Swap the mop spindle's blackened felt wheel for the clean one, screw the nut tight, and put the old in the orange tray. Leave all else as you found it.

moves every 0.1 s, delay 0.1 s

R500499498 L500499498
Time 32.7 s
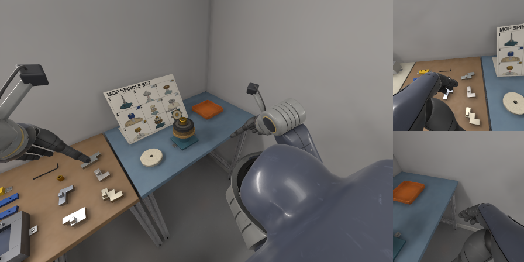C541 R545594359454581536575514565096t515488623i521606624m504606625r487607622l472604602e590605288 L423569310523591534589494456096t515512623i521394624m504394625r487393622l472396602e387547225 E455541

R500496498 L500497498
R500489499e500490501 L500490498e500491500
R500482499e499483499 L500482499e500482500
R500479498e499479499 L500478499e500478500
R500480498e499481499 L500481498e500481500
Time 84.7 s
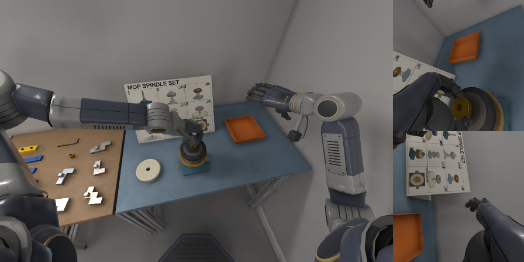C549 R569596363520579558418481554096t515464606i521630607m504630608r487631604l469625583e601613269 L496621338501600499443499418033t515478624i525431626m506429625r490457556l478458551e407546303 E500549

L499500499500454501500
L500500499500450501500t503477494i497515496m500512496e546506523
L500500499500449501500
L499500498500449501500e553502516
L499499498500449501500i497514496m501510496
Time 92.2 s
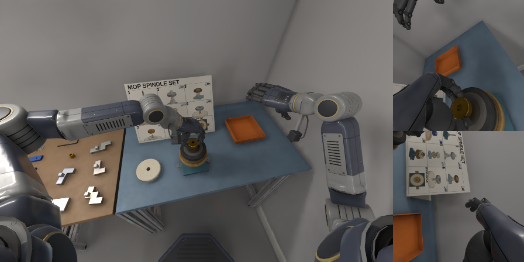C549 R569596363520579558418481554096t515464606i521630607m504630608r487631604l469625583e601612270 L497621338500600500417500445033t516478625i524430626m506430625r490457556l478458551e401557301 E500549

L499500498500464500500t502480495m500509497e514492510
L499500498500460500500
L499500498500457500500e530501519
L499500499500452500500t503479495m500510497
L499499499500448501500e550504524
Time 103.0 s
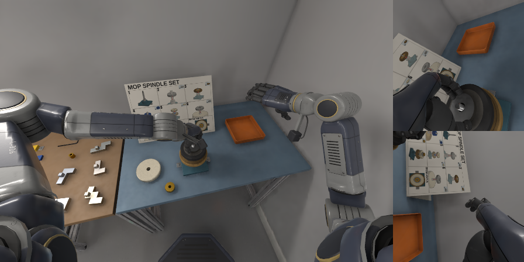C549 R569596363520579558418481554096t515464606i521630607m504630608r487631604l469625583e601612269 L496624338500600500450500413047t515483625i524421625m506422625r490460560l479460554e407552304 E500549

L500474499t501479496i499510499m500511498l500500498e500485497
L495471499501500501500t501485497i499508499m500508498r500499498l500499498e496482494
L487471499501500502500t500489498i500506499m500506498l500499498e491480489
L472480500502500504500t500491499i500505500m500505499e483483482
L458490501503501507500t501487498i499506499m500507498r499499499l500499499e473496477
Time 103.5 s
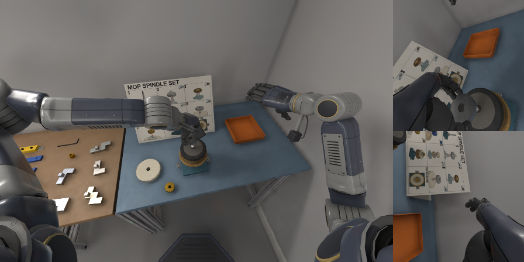C549 R569596363520579558418481554096t515464606i521630607m504630608r487631604l469625583e600612269 L490610338496600502450500413049t515485624i524420625m506421625r491459557l479459551e402543299 E500549

L451494502504502508500t501479496i499509499m500510498e468509474
L450495502504502508500t502474494i499512498m500512497r499498499e468517472
L450496502504501508500t502473494i499513498m500513497e471514470
R498500498t500504504i500494505m500496504r500496504l501497504 L451496501504501508500e473515468
R490502495500499499500t500511509i500488510m500488510r500488510l503490511 L451495502504502509500t502475495i498512498e476510467
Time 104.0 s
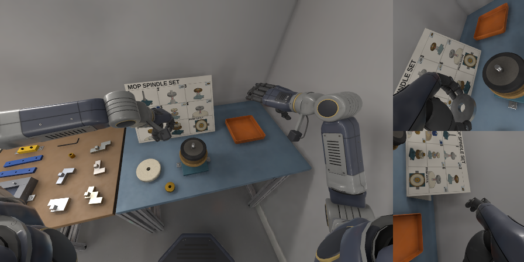C549 R569596363520579558418481554096t515464607i521629608m504629609r487630605l469624584e601613269 L463608340482598510448499415048t515484624i524421625m506422625r490457556l478458551e386549282 E500549

R478505491500497498500t500508507i500497502m500499501r500494506l502495506 L451496502504502509500t502476495m500512497e481500466
R466508487500496497500t500513508i500492504m500496501r500494504l501495505 L451496502504501508500t502477495i499511498m500511497e483495464
R457510484499495497500t500500499i500496503m500495503r500497502l501497503 L450496501504501508500t502478496i499510499e486497464
R453510482499495497500t500498499i500496503m500495504 L450496501504501509500t501479496m500510498e489497466
R452511482500495496500t500497498m500497503 L451496502504501509500e491496467
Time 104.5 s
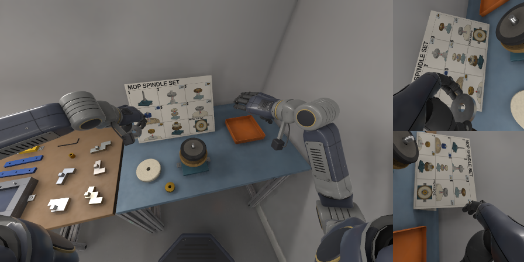C549 R550601356519578559413486548096t515474614i521618616m504620617r487620614l472616594e596616271 L435606342467593518446496416048t516484624i524421625m506422625r490457556l478458551e377549262 E500549

R452512482500494496500m500499501 L451495502504502508500e493496466
R452512482499494496500t500502501m500499501 L451495502505502508500e495497467
R452512482499495496500t500504502i500497502m500498501 L452496502505501509500
R452512482500494497500t500517507i500490504m500494502 L452496502504501509500
R453512482500494497500t500503501i500499500m500499500 L453496501504502508500
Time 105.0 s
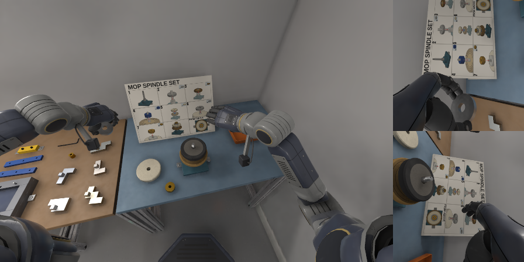C549 R523607347519577561408493538096t515479617i521614618m504617618r487619614l472615594e588618277 L407604344453584526444494417048t516484624i524421625m506421625r490457556l478458551e374548245 E500549

R453511482499494496500t500496499i500504499m500502500 L457496501504501507500e500500480
R454511482499495496500i500506498 L467497501503501506500
R458510483500495497500 L478497500502501504500
R468508487500496498500t500499499 L489498499501500502500
R479505491500497499500
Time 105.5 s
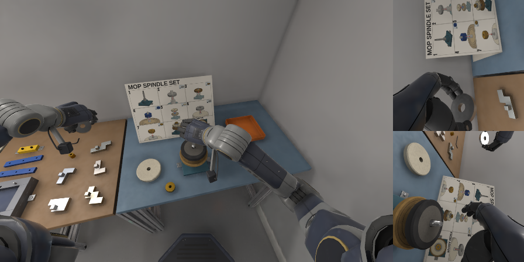C549 R500613338519576562405500530096t515476617i521618617m504619618r487619614l472615594e577617287 L391603345447579531443493418048t516484624i524421625m506421625r490457556l478458551e375549237 E500549

R490503494 L502498499
R498501497
hold
hold
hold
hold
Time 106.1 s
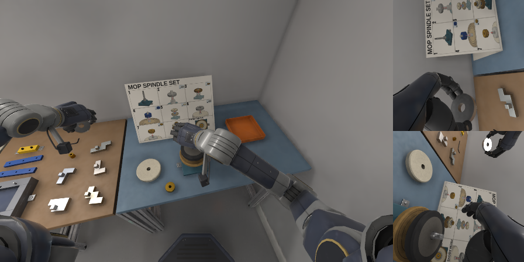C549 R497614337518576562404500528096t515476616i521618617m504619618r487619614l472615594e575617288 L391603345446579531443493418048t516484624i524421625m506421625r490457556l478458551e375549237 E500549

L502498499
R503499499 L504498499
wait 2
R501500499
hold
R501504499
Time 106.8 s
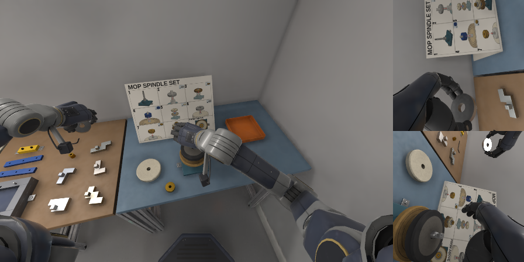C549 R497614337518576562404500528096t515476616i521618617m504619618r487619614l472615594e575617287 L391603345446579531443493418048t516484624i524421625m506421625r490457556l478458551e375549237 E500549

R501512499e504504493
R501520499
R501525499
R501524499t500502501i500499500m500499500r500498502l500499501
R501519499t500504502i500497501m500498501
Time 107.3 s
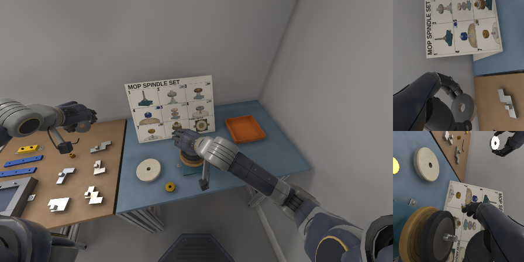C549 R497625337518576562404500528096t515476616i521617617m504618618r487619614l472615594e577622279 L391603345446579531443493418048t516484624i524421625m506421625r490457556l478458551e375549237 E500549

R501515499t500500501i500499501r500498501
R501513499t500501500m500499500
R501510499t500506502i500497501m500498500
Rt500499500i500499500m500499500
Rt500498500m500500501
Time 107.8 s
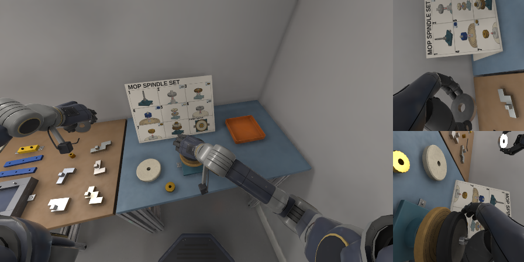C549 R497631337518576562404500528096t515481619i521614619m504616619r487617615l472614595e577625274 L391603345446579531443493418048t516484624i524421625m506421625r490457556l478458551e375549238 E500549

Ri500502500
Ri500501500
Rt500507504i500495504m500493504r500493505l500493505
Rt500512506i500488507m500487506r500488506l500489508 Lt500479496m501511497
Rt500513505i500487506m500487504r500488505l500490507
Rt500505502i500497501m500489502r500489502
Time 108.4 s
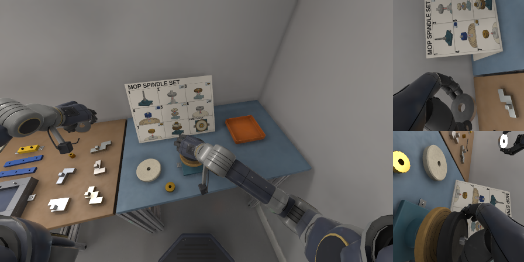C549 R497631337518576562404500528096t515484622i521610622m504607624r488608621l472606601e577625274 L391603345446579531443493418048t516484624i524421625m507421625r490457556l478458551e375549238 E500549

Rt501517504i500491502m500500499r500497501
R502500499t501535505i500483504m500496500
Rt502551503i499476505m500490501r500502500
Rt502546502i499474506m500486502
R500497499i499473506
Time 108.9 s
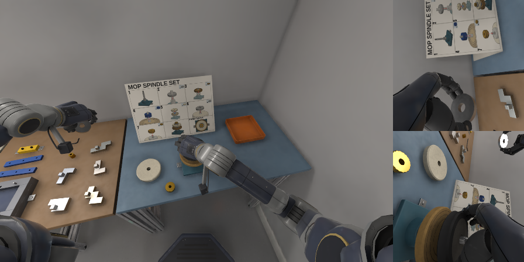C549 R497631337518576562404500528096t515491623i521609622m504608624r488603622l472602603e577625274 L391603345446579531443493418048t515484624i524421625m507421625r490457556l478458551e374549238 E500549

R500491500t502543501i499472506
R500486500
R500482499
R500478499
R500472499
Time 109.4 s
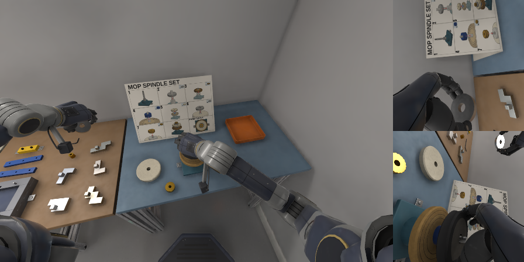C549 R497625337519577562404500529096t516490623i522610622m504608624r488604622l472602603e577622280 L391603345446579531443493418048t515484624i524421625m507421625r490457556l478458551e374549238 E500549

R505471502
R517476509
R530484516t499543501i499471506m501484501
R540492522e525494491
R546497526
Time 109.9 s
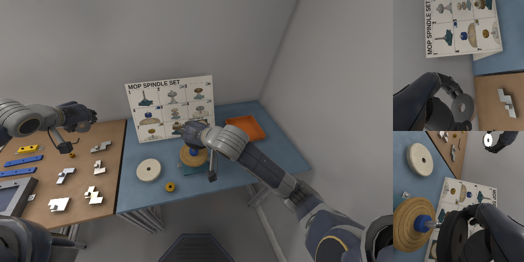C549 R506614343518576562404500528096t515490623i522610622m504609624r488604622l472602603e583617283 L392603345446579531443493418048t515484624i524421625m507421625r490457556l478458551e375549237 E500549

R547499527 Lt502479496i498510499
R545504526500502500500
R542512524500504499500
R534524519501508500500
R520538512501514500500
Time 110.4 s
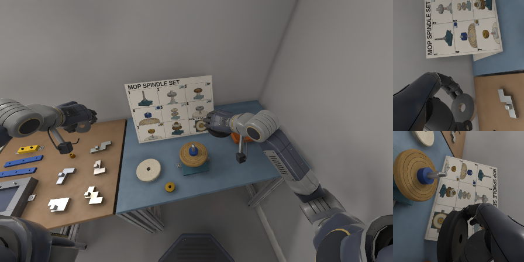C549 R530617357521576561405500532096t514490623i522610622m504609624r488604622l472602603e590619273 L391603345446579531443493418048t516484624i523421625m507422625r490457556l478458551e374549237 E500549

R508547505500517500500t501542502i498471506
R501549501500517500500
R499543499500515500500
R498533498501511500500
R499520498501507500500e491506492
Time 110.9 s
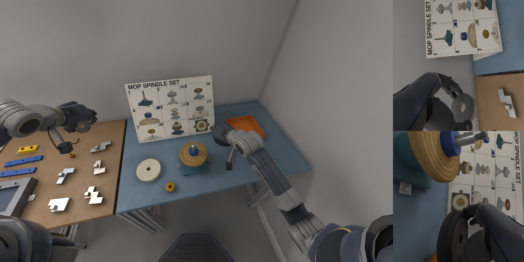C549 R534642360537577552418500558096t514490623i522610622m504608624r488604622l472602603e578630260 L391603345446579531443493418048t516484624i523421625m507422625r490457556l478458551e375549237 E500549

R499508498e498501499
R501501499t502542502i498471506
hold
Lt500478496
R500504499
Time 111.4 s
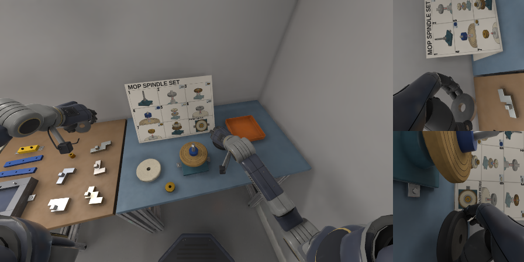C549 R534645360540576551421500561096t515490623i521610622m504608624r488604622l472602603e577630259 L391603345446579531443493418048t516484624i523421625m507422625r490457556l478458551e375549237 E500549

R501513499
R501519499
R501519499
R501517498
R501514498
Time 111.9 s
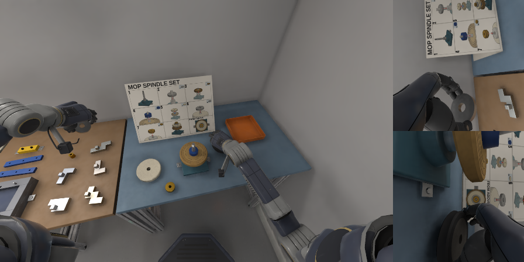C549 R534654360539576551421500561096t515490623i521610622m504608624r488604622l472602603e574632255 L391603345446579531443493418048t516484624i523421625m507421625r490457556l478458551e375549237 E500549

R501510499
hold
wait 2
Rt501523503i499484504m500491501
Rt500502500i500498500m500499500
Rt500499500i500501499m500502499r500502500l500501499
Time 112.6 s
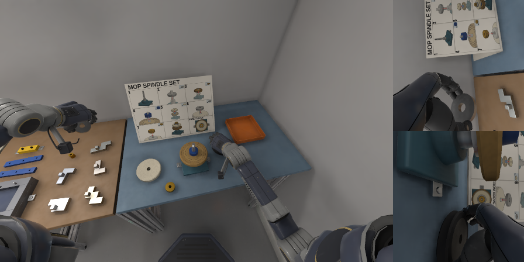C549 R534657360539576551421500561096t515489623i521609622m504608624r488604622l472602603e573633254 L391603345446579531443493418048t516484624i523421625m507421625r490457556l478458551e375549237 E500549

Rt499498500i500503499m500503499r500503500l500502499
Rt500497499i500504498m500504497r500504499l500504498
Rt500495498i500507496m500507496r500508496l500509494
Rt500489493i500507495m500507495r500509495
Rt500490494i500502498m500503498
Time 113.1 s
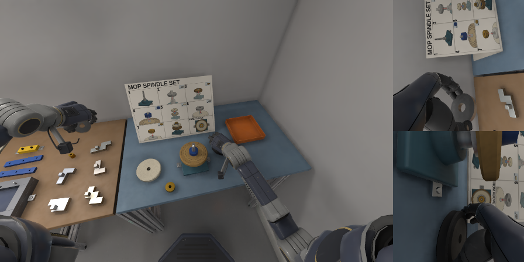C549 R534657360539576551421500561096t515483621i522616618m504615620r487611619l473607601e573633254 L391603345446579531443493418048t516484624i523421625m507421625r490457556l478458551e375549238 E500549

Rt500497497i500497501m500499501l499504497
Rt502501500l499504497
Rt502502501
hold
Rt499501500
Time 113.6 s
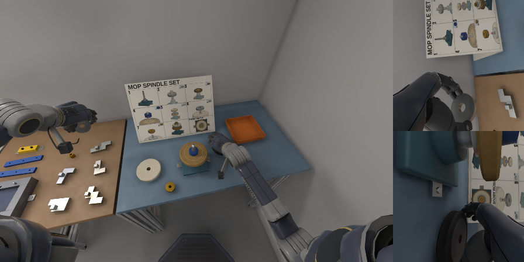C549 R534657360539576551421500561096t517478618i522615618m504616620r487616617l472611597e573633254 L391603345446579531443493418048t516484624i523421625m507421625r490457556l478458551e375549238 E500549

Rt498501500
Lt499479496i499510499
hold
R501494499
R501484499
R501473499
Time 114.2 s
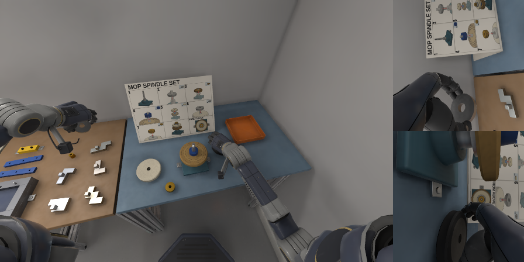C549 R534655360539576551421500561096t515479618i522615618m504615620r487616617l472611597e574632255 L391603345446579531443493418048t515484624i524421626m507421625r490457556l478458551e375549238 E500549

R501466499500499500500
R500462498500497500500
R499458497500495500500
R497453495500492500500e520483528
R495447494500488500500e524477532 Lt502479497m499512497
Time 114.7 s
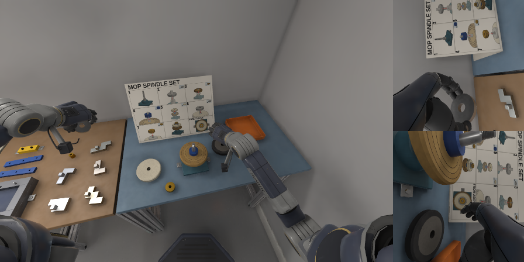C549 R533635359536576554417500556096t515479618i522615618m504615620r487616617l472611597e582627266 L391603345446579531443493418048t515484624i524421626m507421625r490457556l478458551e375549237 E500549

R488446491500485500500e521474535
R477451487500483500500
R465462483501484500500
R455478480501487500500 Lt500480496m500511497
R449490478500489500500
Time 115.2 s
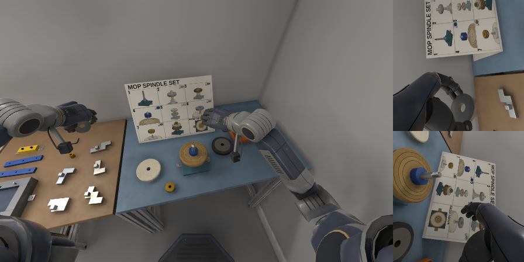C549 R519610353520575563405500531096t515479618i522615618m504615620r487616617l472611597e586615284 L391603345446579531443493418048t516484625i523421626m506422625r490457556l478458551e374549237 E500549

R446496478500490500500
R447499478500491500500
R447500478500491501500e475492521
R447500477501490501500 Lt501479496
R447500477501490500500
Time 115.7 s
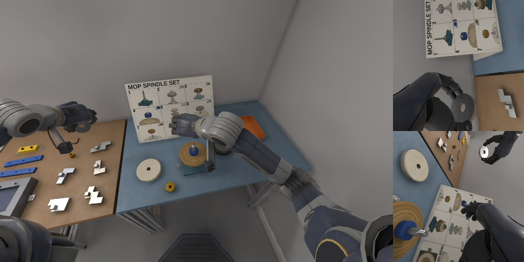C549 R489609341509575565401500513096t515479618i522615618m504615620r487616617l472611597e572611296 L391603345446579531443493418048t516484625i523421626m506422625r490457556l478458551e375549237 E500549

R447500477501491500500
R447502478500491501500
R450509479500491501500t500496498i500504498m500504497r500504497l500504496
R455519482501492501500t497496498
R464531485500494501500e482506495
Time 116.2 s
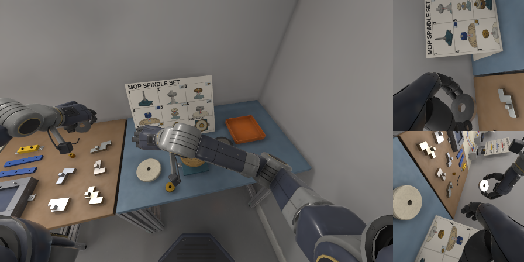C549 R460612330498575566400500496096t515477617i522617617m504617619r487618615l472612596e554608301 L392603345446579531443493418048t516484625i523421626m506422625r490457556l478458551e375549237 E500549

R476541490t501499499e492512490 Lt500480496i499509499
R486546494
R491546496501499501500
R494541497
R496531498 Lt500478496i499510499
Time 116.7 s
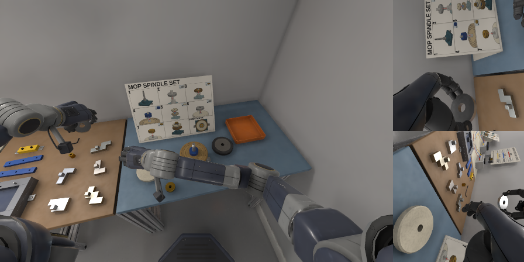C549 R448635326495575566400500492096t516475615i522619616m504619617r487620614l473613596e551616294 L392603345446579531443493418048t516484625i523421626m506422625r490457556l478458551e375549237 E500549

R498519498
R500508498
R501501499 Lt501479496
R501498500500500500500l499503497
hold
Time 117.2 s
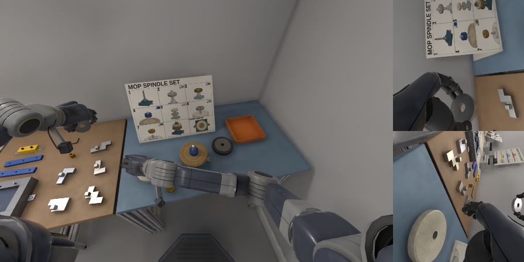C549 R447642326494575566400500492096t516475615i522619616m504619617r487620614l473613596e551618292 L392603345446579531443493418048t515484625i523421626m506422625r490457556l478458551e375549237 E500549

R501499499
R501503499
R501511499
R502518500
R502522500
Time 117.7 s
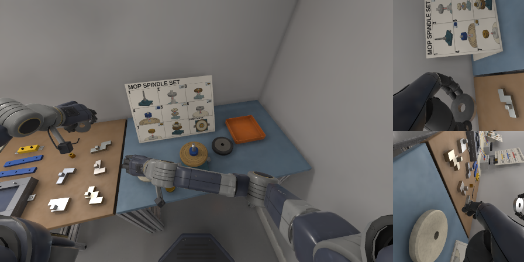C549 R447645326494575566400500492096t516475615i522619616m504619617r487620614l473613596e552619290 L392603345446579531443493418048t515484625i523421626m506422625r490457556l478458551e375549237 E500549

R501521500t499502502i499499501m500499501r500497502l499501499
R501518499t500505503i499496502m500498501
R501515499t500501501i500497502m500498502r500498501l499501499
R501512499t500503501i500497501m500499500r500499501
R501508499t500509503i500494502m500497501
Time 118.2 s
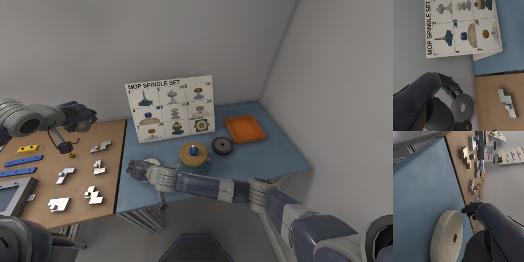C549 R447656326494575566400500492096t515478618i521616618m504618619r487617615l472611597e553622287 L392603345446579531443493418048t515484625i523421626m506422625r490457556l478458551e375549238 E500549

R501503498t500501500i500499500m500499500
Rt500497499i500502499m500500501
R501499499i500504499
hold
Rt500507504i500495504m500493504r500492505l500490506
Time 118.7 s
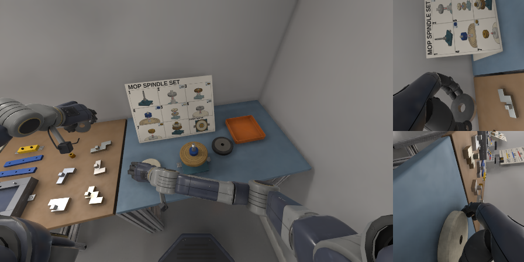C549 R447657326494575566400500492096t515478618i521616618m504617619r488616616l472611598e553622286 L392603345446579531443493418048t515484625i523421626m506422625r490457556l478458551e375549238 E500549

Rt500512506i500488507m500487506r500488506
Rt500512506i500486507m500487505r500487504
Ri500497501m500489502r500493502l499498501
Rt501514503i500490503m500501499r500499500l499504498
Rt502534505i500482505m500499500
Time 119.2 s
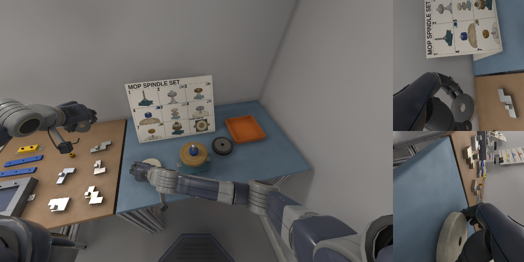C549 R447657326494575566400500491096t514482621i521610622m504604625r488603622l473597606e553622287 L392603345446579531443493418048t515484625i523421626m506422625r490457556l478458551e375549238 E500549

Rt502550502i499474505m500494500
Rt502547502m500491501
R501496499t502541502i499475505m500490501e499495506
R500486499t503536501i499475505m500486501e499493509
R501476500t502537501i499472506m500484502
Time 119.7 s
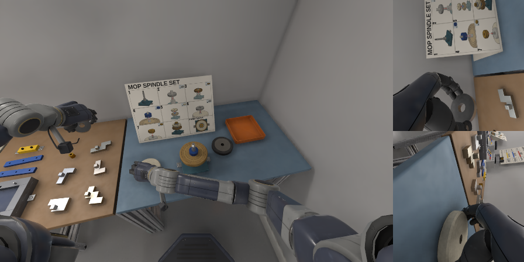C549 R447656326495575566400500492096t515492623i521610622m504609624r488604621l472601604e553621288 L392603345446579531443493418048t515484625i523421626m506422625r490457556l478458551e375549238 E500549

R503471499
R506464500
R508456500
R510450501t499539500
R512448502
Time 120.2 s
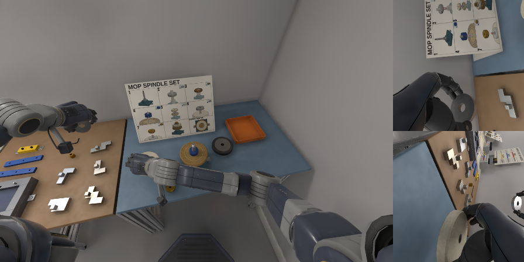C549 R449637327494575566400500491096t516491623i521610622m504609624r488604621l472601604e553615295 L392603345446579531443493418048t515484625i523421626m506422625r490457556l478458551e375549237 E500549

R517451503500502500500
R526456504500505500500e507484514
R535465506500507500500
R544478509500510500500t498537501m501483502
R550490510500512499500
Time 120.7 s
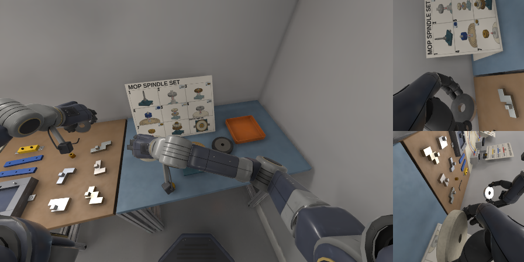C549 R463614330499575566400500499096t516492623i521611622m504609624r488604621l472601604e560610299 L392603345446579531443493418048t515484625i523421626m506422625r490457556l478458551e375549237 E500549

R551498511500513499500
R550502511500513500500
R549503510500513500500e526510482
R543502508500511500500
R532501506500508500500
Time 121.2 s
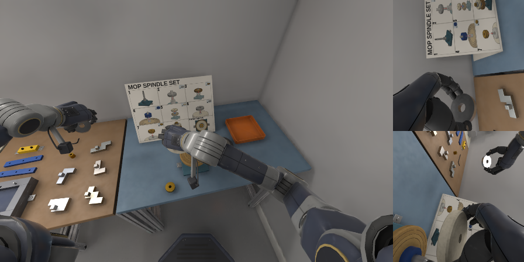C549 R490613336515575565403500522096t515491623i522611622m505609624r488604621l472601604e574616290 L391603345446579531443493418048t515484625i523421626m506422625r490457556l478458551e375549237 E500549

R521501504500506499500
hold
R502499499
hold
hold
